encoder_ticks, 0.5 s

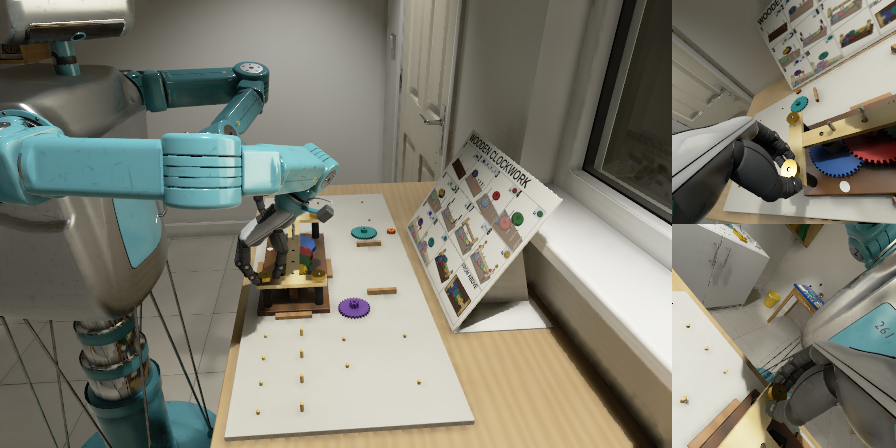R joints 101 22 -110 89 124 -94 -128, 388 -134 94, 0 0 -100, -99 -17 0, 22, tips 15 27 124, 24 64 126, 6 65 126. L joints 97 30 -107 134 52 -105 135, 389 137 95, 1 1 -100, -87 -49 -1, 22, tips 15 -27 125, 24 -64 126, 6 -64 126. Torso joints 322. Base. Camera 480 -863 564, 5 89 -45, 100 -6 -1
3197,2302,799,3059,3462,973,588,22,15,27,124,24,64,126,6,65,126,3155,2384,826,3576,2642,859,3584,22,15,-27,125,24,-64,126,6,-64,126,322,0,0,2048

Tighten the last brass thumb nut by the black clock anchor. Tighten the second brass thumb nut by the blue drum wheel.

3194,2389,805,3091,3521,1100,798,5,17,42,120,23,56,123,6,58,123,3205,2501,759,3643,2514,1073,3307,4,16,-46,120,23,-56,123,6,-56,123,321,0,0,2048
